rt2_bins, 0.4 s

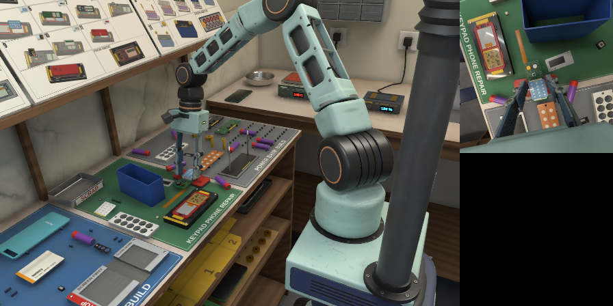R 522 -116 40, 0 22 -98, 100 1 0, 48. Base. Camera -89 671 623, 45 -76 -47, -87 -49 -4

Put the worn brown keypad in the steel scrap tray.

0 118 138 138 132 128 128 166 128 128 128
